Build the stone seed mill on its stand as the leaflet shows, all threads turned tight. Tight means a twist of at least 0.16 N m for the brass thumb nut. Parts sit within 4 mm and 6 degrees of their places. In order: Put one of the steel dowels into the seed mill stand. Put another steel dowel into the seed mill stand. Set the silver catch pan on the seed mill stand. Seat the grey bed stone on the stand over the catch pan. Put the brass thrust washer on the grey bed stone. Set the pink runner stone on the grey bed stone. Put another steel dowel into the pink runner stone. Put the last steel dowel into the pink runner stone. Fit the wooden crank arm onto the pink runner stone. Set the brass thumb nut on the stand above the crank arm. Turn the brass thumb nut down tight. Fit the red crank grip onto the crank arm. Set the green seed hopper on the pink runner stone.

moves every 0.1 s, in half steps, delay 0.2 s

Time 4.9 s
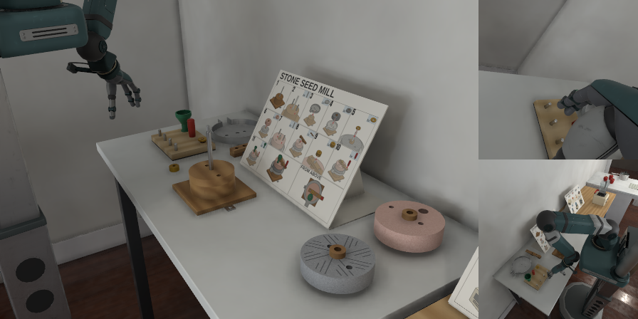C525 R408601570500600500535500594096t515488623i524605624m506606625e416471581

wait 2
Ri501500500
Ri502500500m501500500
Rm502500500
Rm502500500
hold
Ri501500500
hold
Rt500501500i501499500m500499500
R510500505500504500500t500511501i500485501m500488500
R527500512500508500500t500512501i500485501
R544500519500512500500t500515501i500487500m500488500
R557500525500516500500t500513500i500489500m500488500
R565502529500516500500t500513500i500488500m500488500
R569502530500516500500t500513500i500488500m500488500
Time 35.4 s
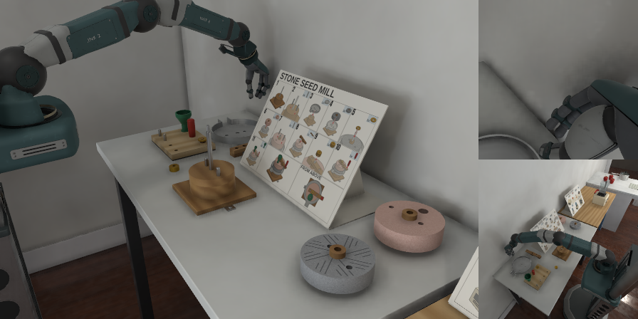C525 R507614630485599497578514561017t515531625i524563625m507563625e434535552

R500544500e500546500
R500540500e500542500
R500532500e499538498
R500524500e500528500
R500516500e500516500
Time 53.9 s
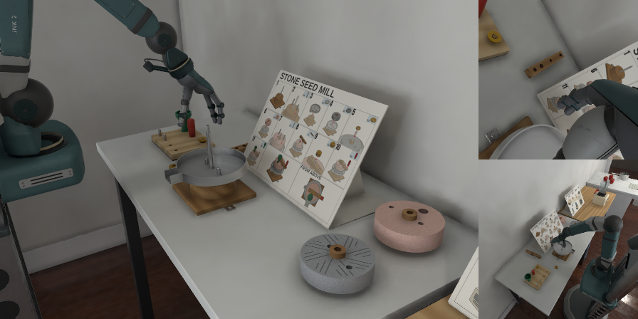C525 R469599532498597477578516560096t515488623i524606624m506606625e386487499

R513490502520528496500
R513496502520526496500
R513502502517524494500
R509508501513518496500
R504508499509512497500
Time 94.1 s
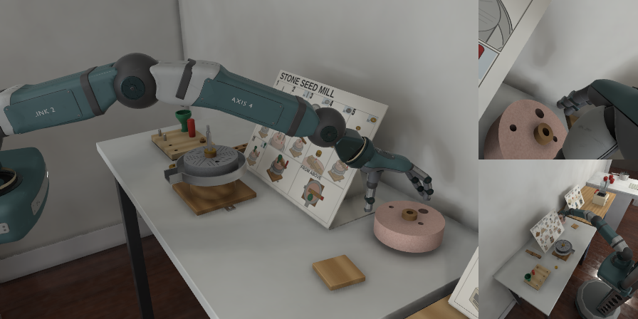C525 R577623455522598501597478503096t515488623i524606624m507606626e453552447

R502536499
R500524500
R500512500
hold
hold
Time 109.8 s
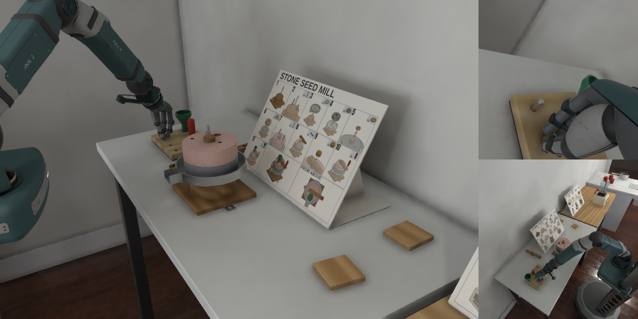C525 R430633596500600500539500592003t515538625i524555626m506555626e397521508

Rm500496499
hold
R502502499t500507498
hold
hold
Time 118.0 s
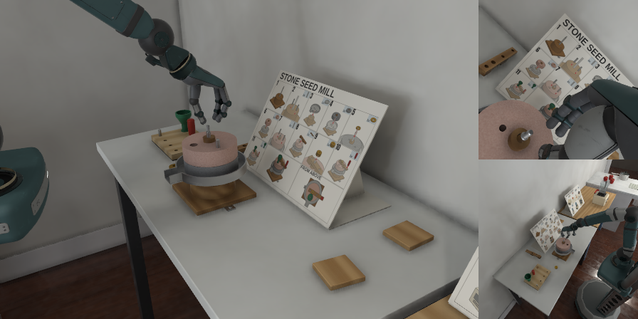C525 R475588512501600500585499552021t515529624i524564625m506564625e388489456

R444510597500476500500
R446514598500478500500
R446518598501478502500
R444520597502478499500
R443522595502478499500
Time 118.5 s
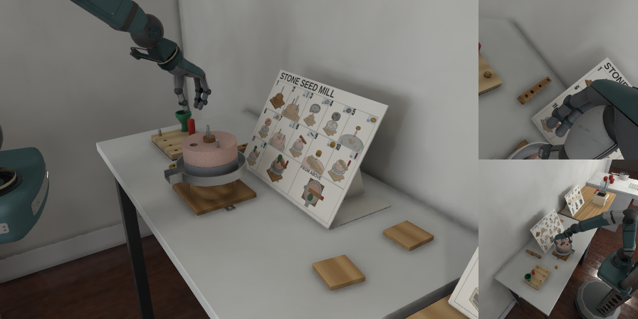C525 R462590537500600499572500570021t515529624i524565625m506564625e390491464

R445524594502480499500
R446528596501480502500
R445530594501482502500
R447530594502482499500
R446530592502482499500
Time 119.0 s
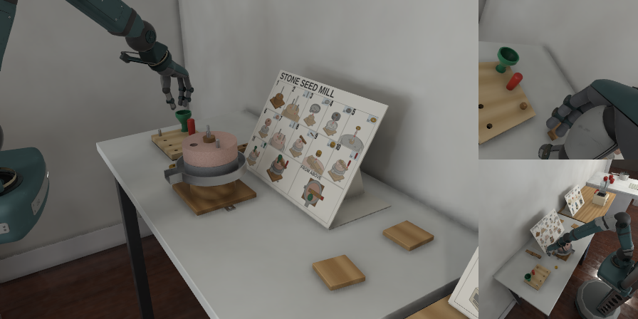C525 R448596562500600499557501582021t515529624i524565625m506564625e393496477

R446532590500484500500
R448534589500484500500
R448536591502486499500
R450538589502486499500
R453540581502488499500
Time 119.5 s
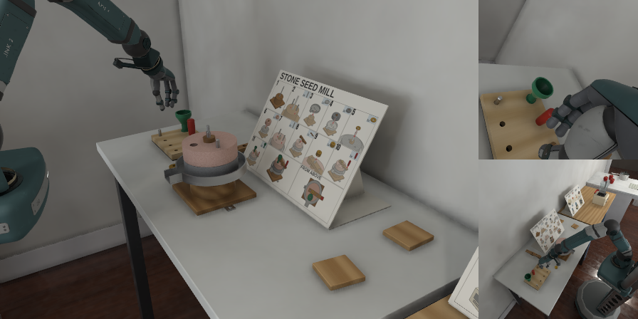C525 R435605586500600499543501590021t515529624i524565625m506564625e393506494

R458538571502490499500
R469534553502492499500
R479526532
R490514514
R497504503500500500500
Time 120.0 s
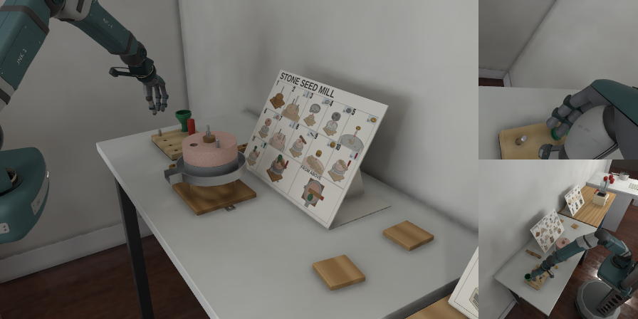C525 R425615605500600500534500594021t515529624i524565625m506564625e392517506

R500500500500500500500
hold
R500502500
R501520502
R502540506
R503556508
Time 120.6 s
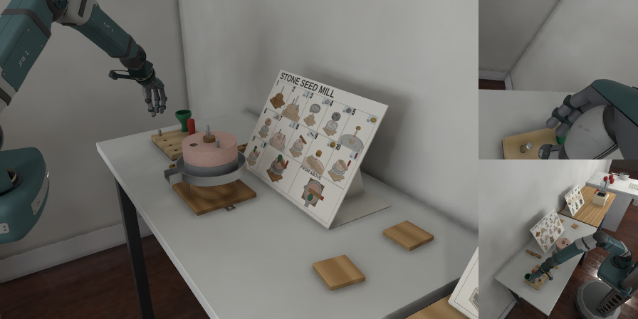C525 R424616606500600500534500594021t515529624i524565625m506564625e393518507

R500564506t500504500i500495500m500495500
R499556504
R501542502i500495500
R500522500t500503500i500494500m500495500
R499508498t500503500i500494500m500495500
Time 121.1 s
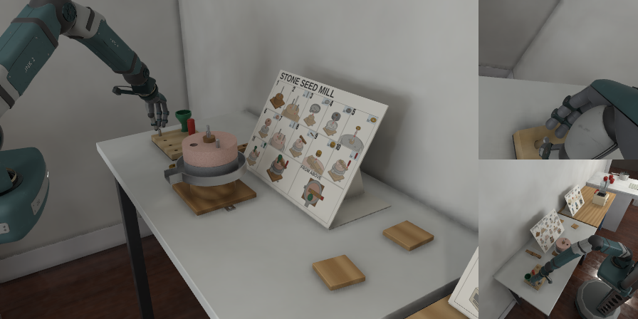C525 R424631608500600500534500594014t515532624i524561626m506560625e394526512

Ri500494500
Rt500503501i500494500m500495500
Rt499503500m500495500
Rt499504500
Rt500503499i499497499m500499499
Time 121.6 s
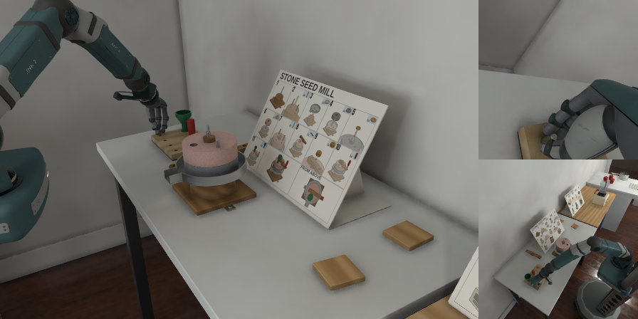C525 R424633607500600500534500594004t516535625i525553626m506554625e395527513

Rt501505498i499497498
R500496500m500499498
R500480500t501506499i499496499m500497499
R501462497t500505499
R505448490
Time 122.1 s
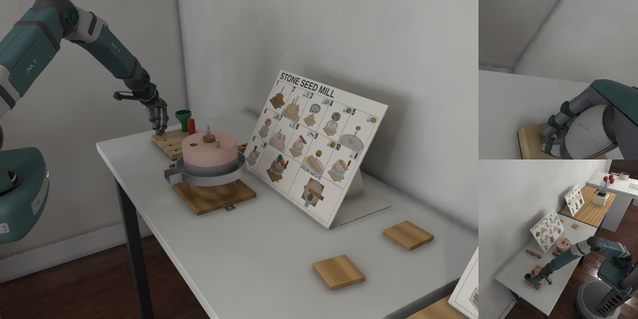C525 R424632607500600500534500594001t515537624i524552625m506554625e394526512

R511438477500502500500
R525436456500506500500i499497499
R537438433500510500500
R543444420500512500500
R546450417498514501500
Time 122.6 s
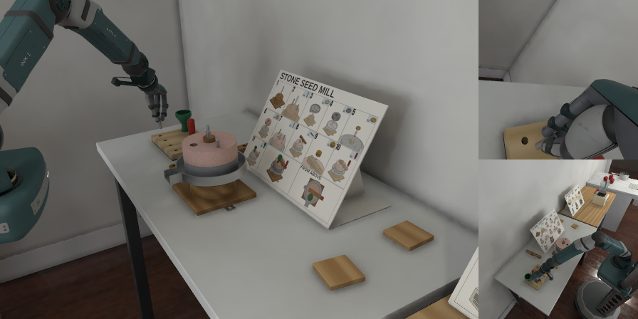C525 R428617601500600500537500593001t515536624i524551626m506553626e394514502

R547454415498514501500t501506499
R549458412498516501500t501506498m500496498
R549460412498516501500i499496499
R550462411500516500500
R552466409500516500500
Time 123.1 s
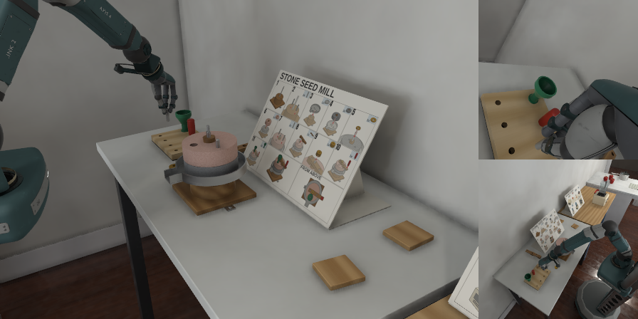C525 R440604578500600500549500587000t515537625i524551626m506553625e394501486

R552468409498518501500
R552470409498518501500
R554472408498520501500
R555474406500520500500
R555476406500520500500
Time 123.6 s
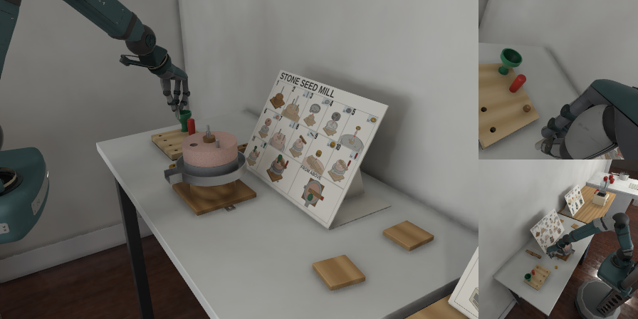C525 R452596554500600501562500578000t515536624i524550626m507552625e392493470

R552480404498522501500
R552484404498522501500
R552494409499522498500
R548506416499520498500
R535516442498514501500
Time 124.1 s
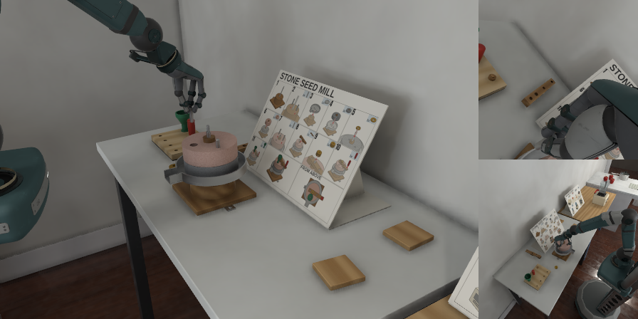C525 R465590530500600501577500564000t515536624i524550626m507552625e389490460

R520522466498508501500i499499499
R509516484m499497499
Rt501506499m500498499
hold
Rm500498499
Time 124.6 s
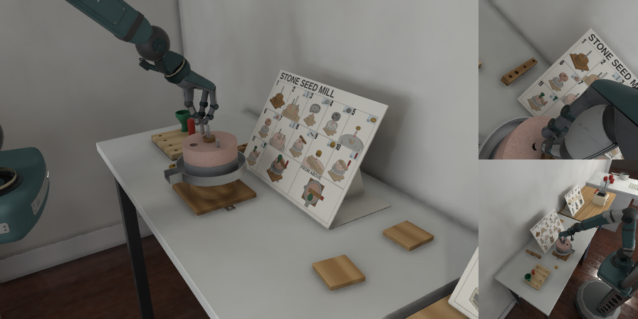C525 R471594519500600500582500557000t515536624i524549625m506552625e391490459

R502502499i500501500
R503506501
R503512503
R503514503
R501514502
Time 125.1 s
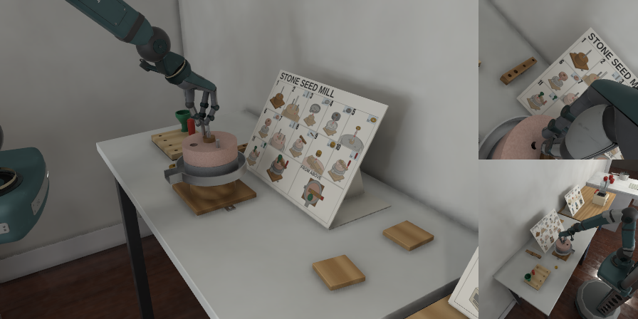C525 R472595519500600500582500557000t515535625i524549625m506553625e392490459

R500514500
R499516498
R499518498
R500518500
R502510499
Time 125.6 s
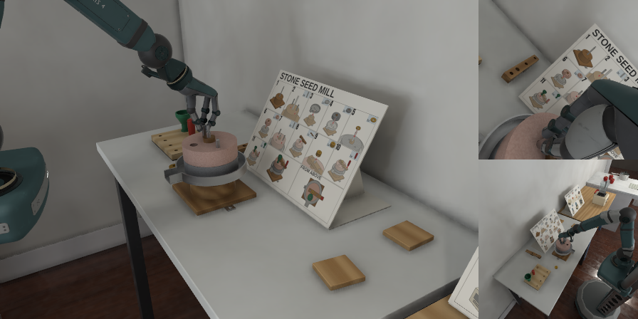C525 R472599519500600500582500557000t515536625i524549625m506553625e394491461

hold
hold
hold
R500500500t501503499m500499499
Rt500499500m500499500
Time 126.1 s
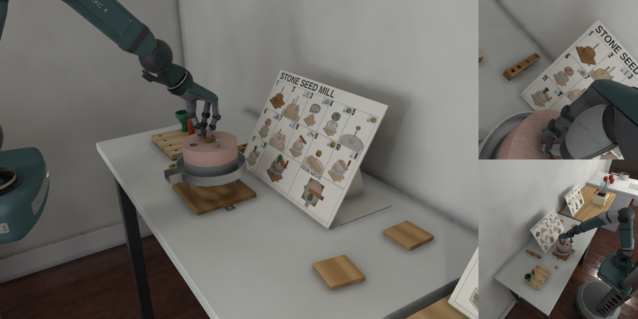C525 R472601519500600500582500557000t515536625i524549625m506553625e395492461

Rt500498500i500503501m500502500
Rt500496500i501507502m500505500
Rt500491500i501515501m500512500
Rt500493499i500515499m500512499
Rt500498499m500507500
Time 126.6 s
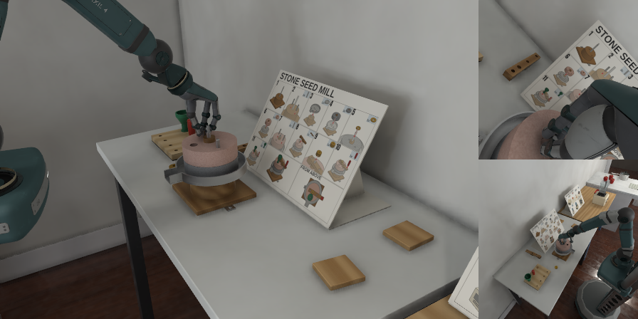C525 R472601520500600500582500557006t515532625i524552626m506556625e395492461

Rt500502499i500505499m500502500
Rm500499500
Rm500499500
hold
hold
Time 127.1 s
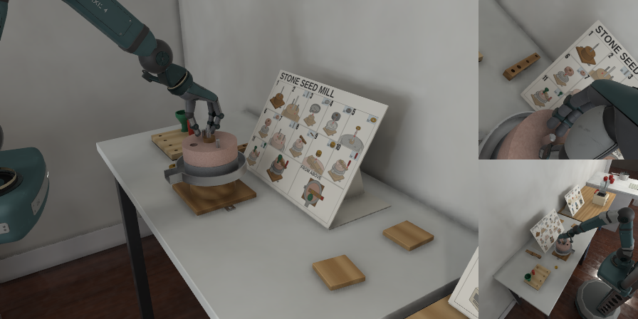C525 R472601519500600500582500557020t515529624i524564625m506564625e395492461

hold
R499480498
R499460504499498498500t500493500i500507500m500507500
R504462530501492496500t500481500i500519500m500519500
R511480559502488493500t500474500i500526500m500524500
R527510582503484491500i500520500m500520500
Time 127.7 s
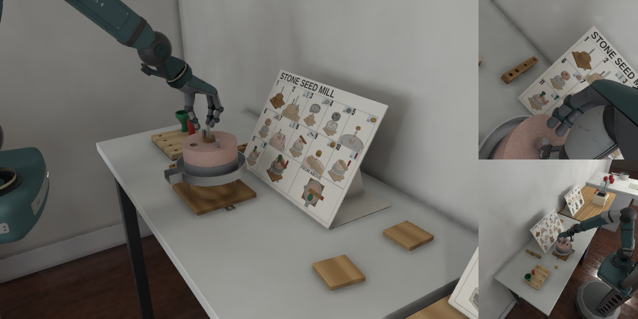C525 R472595522501600500581499559033t515523624i524571625m506571625e393491460

R535534592503482489500
R538546595504482486500
R540550594503482484500
R539554592505484484500
R541556590505484484500
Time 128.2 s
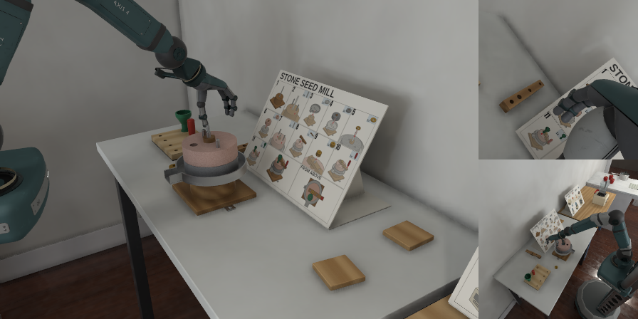C525 R482603545512599503570489571073t515503624i524590625m506590625e405500475

R542558587505486484500
R544558587505488484500
R542558581504490486500
R539556573504492488500
R533544554503494491500
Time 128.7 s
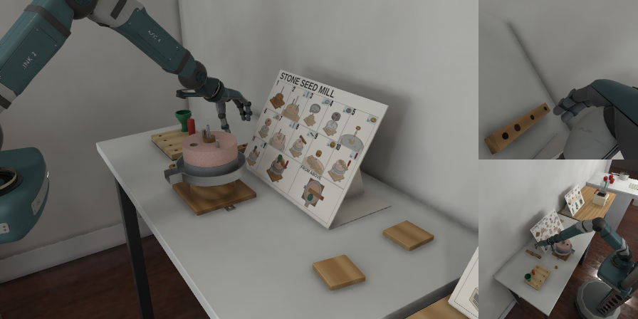C525 R494618569524597508558479578073t515502624i524591625m506591625e418518491

R524530534
R511514515
hold
hold
hold
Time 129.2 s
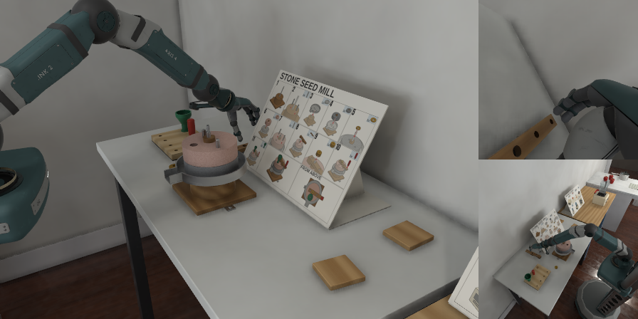C525 R499625577528596510555475580073t515502624i524591625m506591625e422528496

R503512495
R504526492
R504536492
R504538492502502499500
R503538495
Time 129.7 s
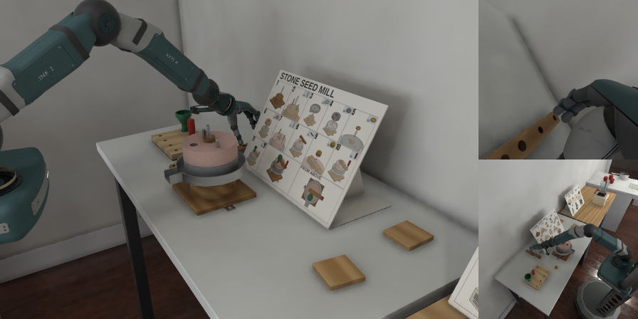C525 R500629576528595510556475579073t515502624i524591625m506591625e423531497

R500534500500500500500
R488520515500496500500
R477506527500494500500
R472500535500492500500
R471500539500492500500
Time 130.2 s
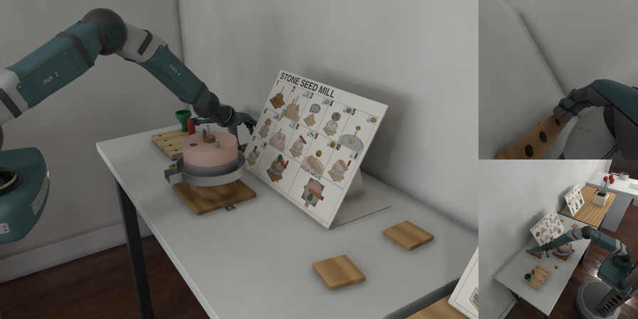C525 R498636578528595511554475580073t515502624i524591625m506591625e424535499

R476500542500492500500
R479500545500494500500
R484498547500494500500
R487500549500494500500
R493500549500494500500
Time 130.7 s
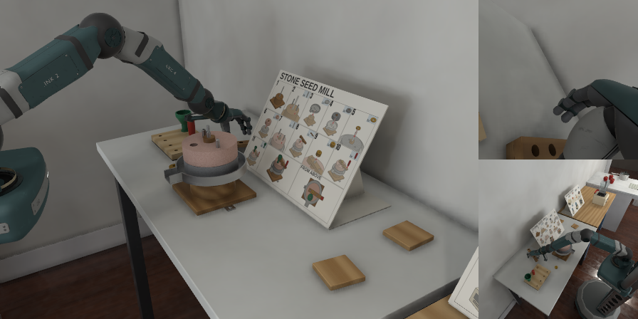C525 R492636590527595512549475584073t514502624i524591625m506591625e421539504

R499500547
R503498547502496499500
R507500546
R511500540500498500500
R511498534
